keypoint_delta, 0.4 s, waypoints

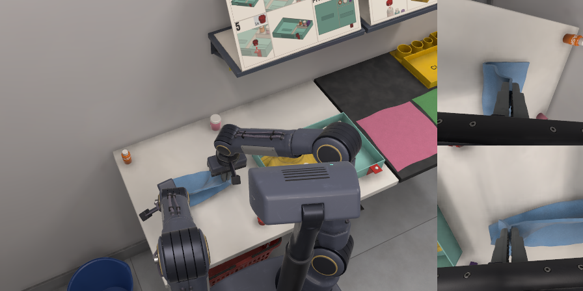R -7 1175 793, -6 99 12, -94 -1 -34, 4. L -175 1178 720, -16 82 55, -40 -56 73, 3. Base. Camera 1274, -2 79 62, 100 2 0

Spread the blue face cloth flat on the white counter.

R511548475504502481512502483 L517548463498497503494493510 B500500500
